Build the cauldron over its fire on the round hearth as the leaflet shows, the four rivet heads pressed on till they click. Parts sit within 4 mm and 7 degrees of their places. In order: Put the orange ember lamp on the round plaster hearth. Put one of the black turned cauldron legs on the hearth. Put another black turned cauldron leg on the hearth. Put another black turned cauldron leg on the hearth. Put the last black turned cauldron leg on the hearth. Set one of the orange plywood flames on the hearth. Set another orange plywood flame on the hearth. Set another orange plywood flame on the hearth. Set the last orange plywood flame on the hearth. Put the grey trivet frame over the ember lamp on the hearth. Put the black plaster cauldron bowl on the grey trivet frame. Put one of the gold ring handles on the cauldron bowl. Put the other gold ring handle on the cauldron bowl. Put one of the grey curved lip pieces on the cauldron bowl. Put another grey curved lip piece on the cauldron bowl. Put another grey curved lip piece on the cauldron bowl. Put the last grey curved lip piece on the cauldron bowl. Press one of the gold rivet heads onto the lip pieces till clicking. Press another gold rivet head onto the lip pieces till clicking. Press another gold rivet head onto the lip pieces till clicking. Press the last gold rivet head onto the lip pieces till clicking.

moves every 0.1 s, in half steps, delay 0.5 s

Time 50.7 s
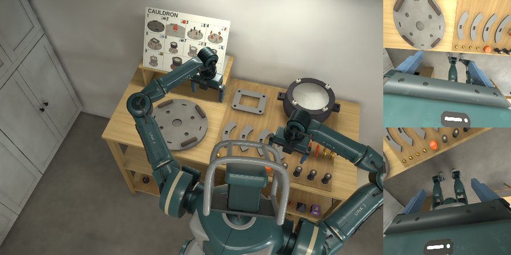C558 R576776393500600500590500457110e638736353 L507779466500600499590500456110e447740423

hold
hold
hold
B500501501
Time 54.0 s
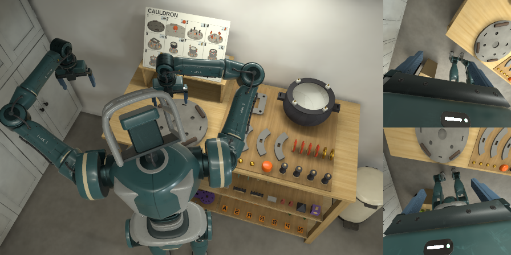C558 R469771449500600499599500511110e544728446 L372773475500600499599500510110e344732407

hold
hold
hold
R500502496496502502500
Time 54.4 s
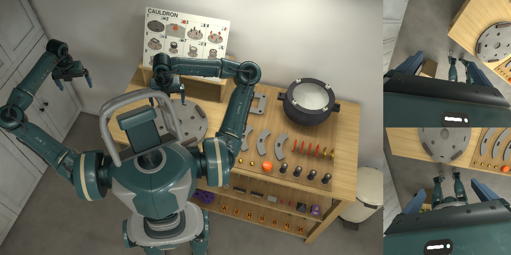C558 R467771449500600500599500512110e541728448 L370773474500600499599500511110e342732406

R495504488491504507500
R490504481485504511500
R488504475479508516500e516512499
R485502467474512520500e522514496
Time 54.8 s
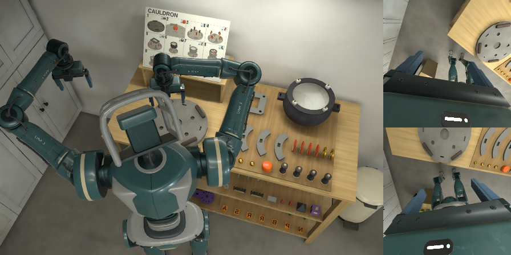C558 R467771449500600500599500512110e541728448 L370773474500600499599500511110e342732406

R483498461468514523500e526522498
R478490458462516527500e528530500
R474482458454522530500e532532497
R472472458448526531500e538532493
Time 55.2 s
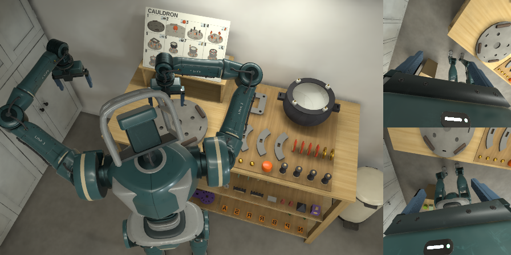C558 R466771446494599491599507509110e543730448 L370773474500600499599500511110e342732406

R473458462445530533500e543534488
R472444472439536535500e545540486
R475430488433540534500e549542482
R480420506427544534500e546544478
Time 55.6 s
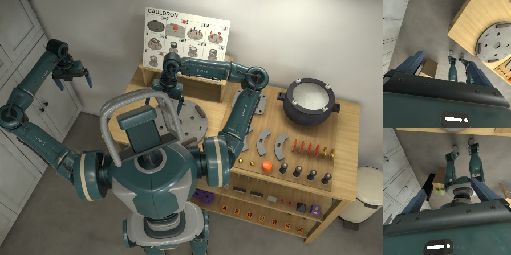C558 R461770437473591468596526492110e548735448 L370773474500600499599500511110e342732406

R486414527421548533500e552546471
R499414554414552531500e553546465
R511420579412552530500e551542461
R525434604408554526500e549542458
